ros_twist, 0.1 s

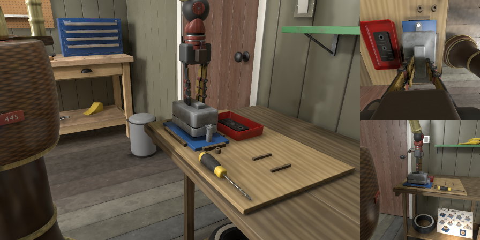R 421 489 143, 0 0 -100, -36 -93 0, 31. Base. Camera 956 -169 377, -63 69 -34, 74 67 0

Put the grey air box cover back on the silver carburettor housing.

twist: {linear: {x: -0.001, y: -0.003, z: -0.014}, angular: {x: 0.00, y: 0.00, z: 0.00}}
gripper: {position: 0.022}
cmd_vel: {linear: {x: 0.000, y: 0.000}, angular: {z: 0.00}}
